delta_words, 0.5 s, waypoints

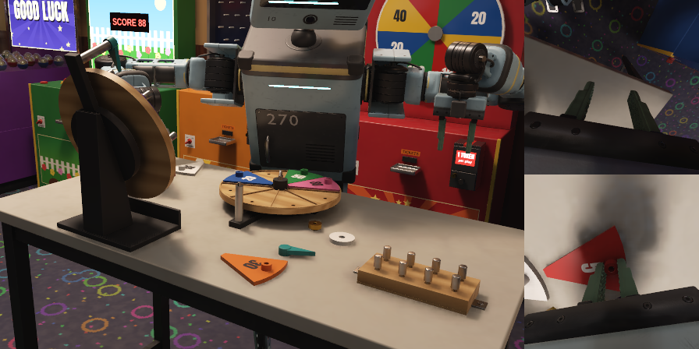R -303 443 1438, -1 100 0, -50 -1 -86, 19. L 466 298 1276, 0 100 0, 92 0 -40, 52. Base. Camera 1304, 1 29 96, 100 -3 0

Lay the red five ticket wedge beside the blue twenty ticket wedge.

R right 29 up 55 near 26 tipaway 0 close 19 L right 0
